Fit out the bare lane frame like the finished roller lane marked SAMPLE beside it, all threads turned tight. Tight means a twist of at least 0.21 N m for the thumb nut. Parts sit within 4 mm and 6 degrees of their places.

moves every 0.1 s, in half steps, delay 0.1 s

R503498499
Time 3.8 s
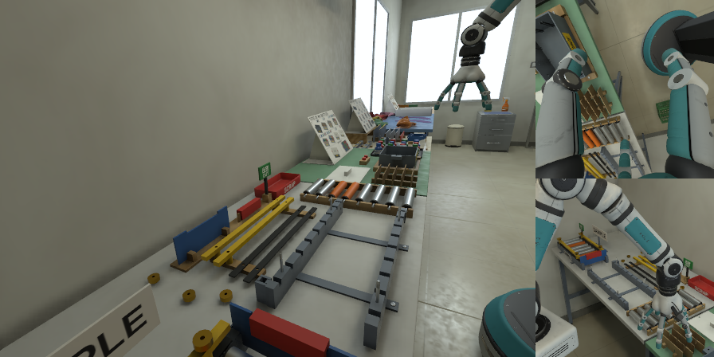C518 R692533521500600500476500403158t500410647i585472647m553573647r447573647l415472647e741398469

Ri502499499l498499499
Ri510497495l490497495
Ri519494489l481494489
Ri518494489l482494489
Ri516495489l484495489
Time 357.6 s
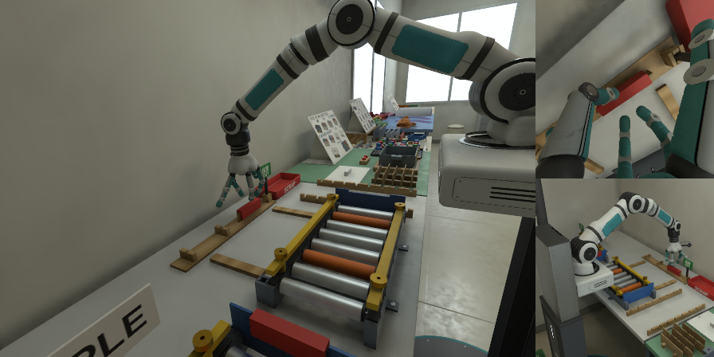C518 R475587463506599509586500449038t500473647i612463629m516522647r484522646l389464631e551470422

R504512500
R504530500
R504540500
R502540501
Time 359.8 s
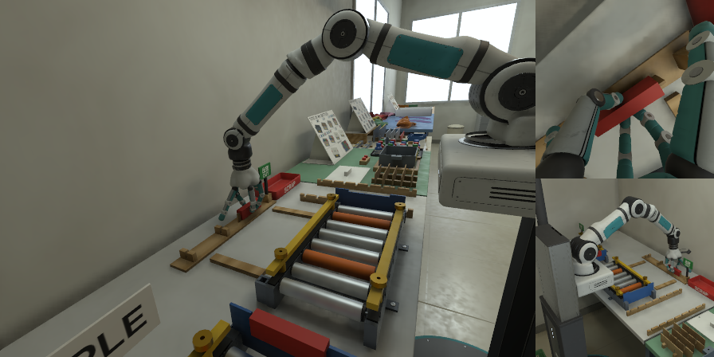C518 R475599463505599509586500448020t500482647i610464631m510515647r490515646l392464633e548477423

R503446499i494502505r506488493l506502505
R504418500i494502505m493486492l506502504
R504400502i494502504m494486492
R502390501i494502504l503501502
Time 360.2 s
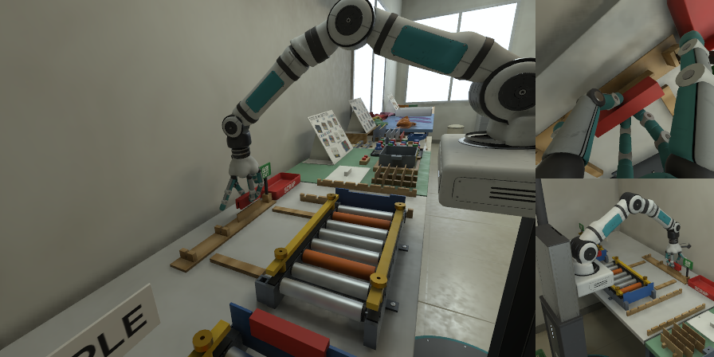C518 R476586462505599509586500449019t500483647i603466637m509515647r491515646l399467639e551471422

R506394500500502500500i494502504l505502503
R526404496500512500500i493502504r505487493l506502503
R551420491497522501500i493502504l504502503
R578452485497534501500i494502503l504502502
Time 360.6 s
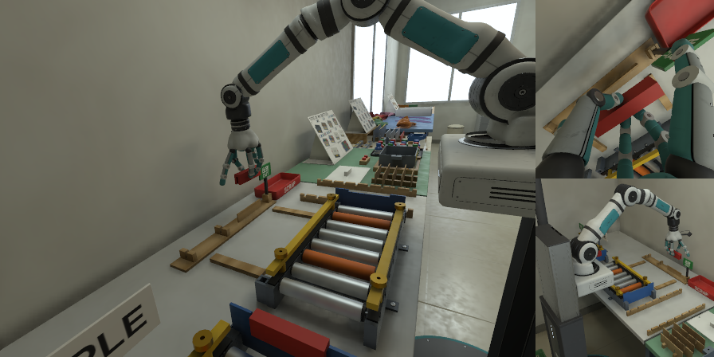C518 R479565462505599509583501444019t500483647i595469642m510515647r490515646l405469642e558459419

R597488480497544501500i495502503l504501502
R605508477499548502500m495485491l501500501
R605512477499550502500i498501501r505487493l502501501
R605512477498550499500m495485492r504487493l501501500
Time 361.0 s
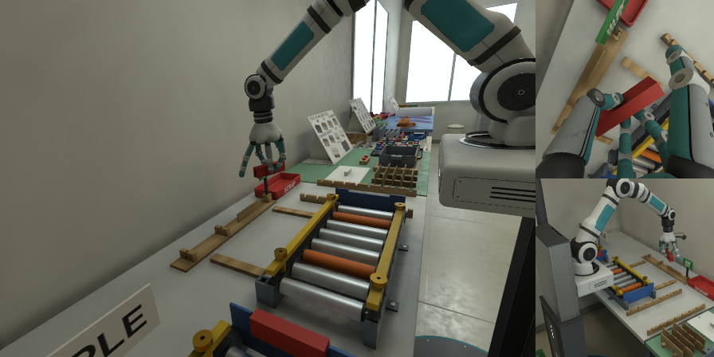C518 R499563457505600506561502421019t500482647i590471645m510515647r490515646l407470644e570446416

R606512480498548499500l499500499
R606512480498548499500l501500500
R604512479498548499500
R605512477498548499500
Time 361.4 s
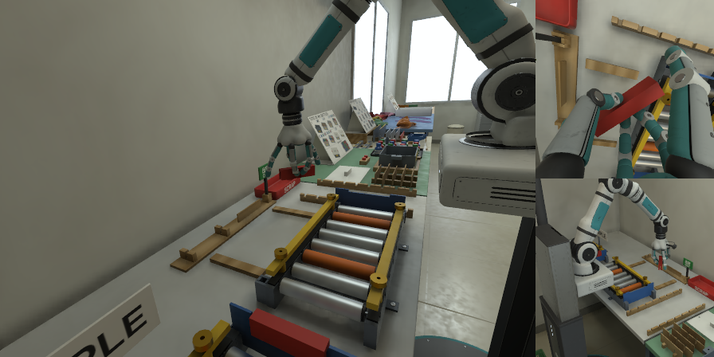C518 R521566453507600503528501404019t500482647i589471645m510514646r490515646l409470644e582437413

R605512477498548499500
R605514477499548497500
R604514479499548497500m496485492r503487494l501501501
R604512479499548497500
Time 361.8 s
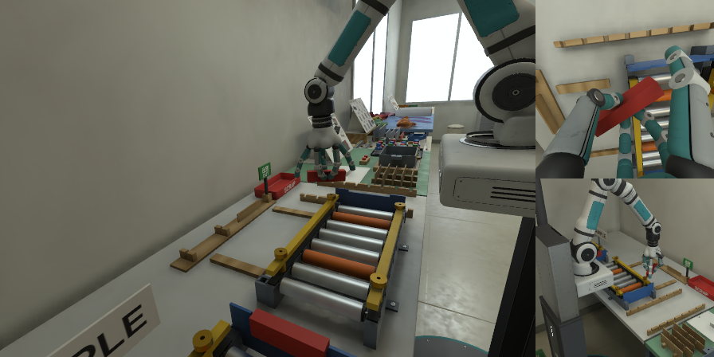C518 R543569447508600499493500400019t500482647i589471645m510514646r490515646l410471645e593431410

R604512479499548497500
R603512478499546497500
R595512479500542496500
R567518485500530496500
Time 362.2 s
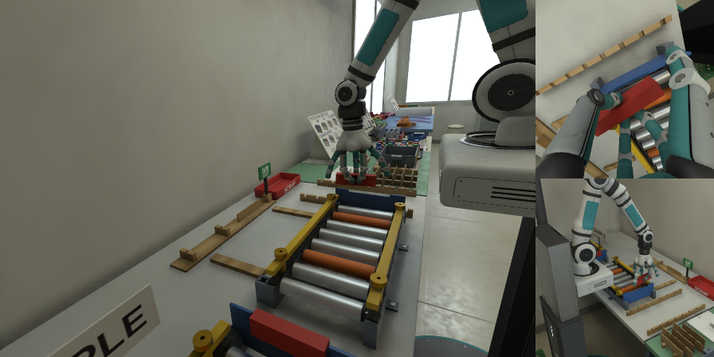C518 R564572443508600496459499409019t500482647i589471645m510514646r490514646l411471646e603428407

R538522492499518497500
R516514498
Rm497484492l500499499
hold
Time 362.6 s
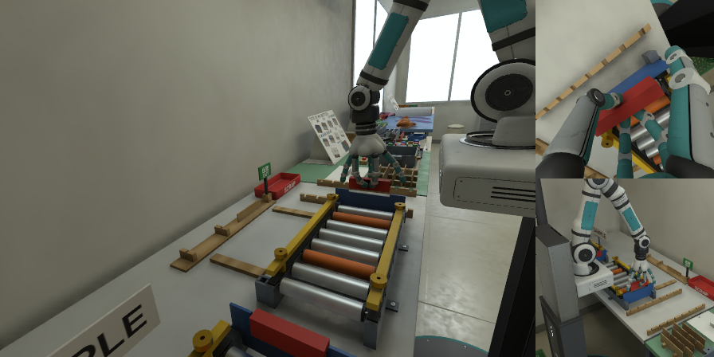C518 R571576441509599494449500414019t500482647i589471645m510514646r490514646l411471646e605427407

hold
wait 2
R500500500r502487493
hold
R502500501
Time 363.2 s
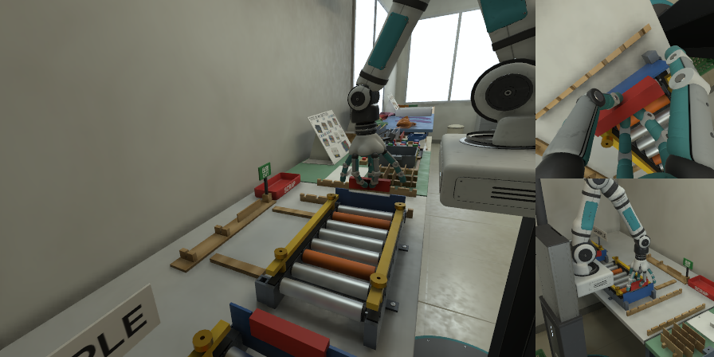C518 R571576441509599494449500414019t500482647i589471645m510514646r490514646l411471645e605427407

hold
hold
R503504499506502502500t500519489m497485492r501487494
R503508497511502505500
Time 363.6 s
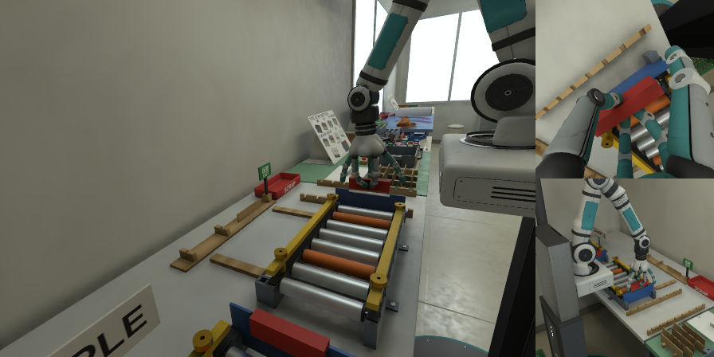C518 R571576441509599495449500414019t500482647i589471645m510514646r490514646l411471645e605427407

R502510496511502505500
R500510500
R500510500
R502506501502500501500
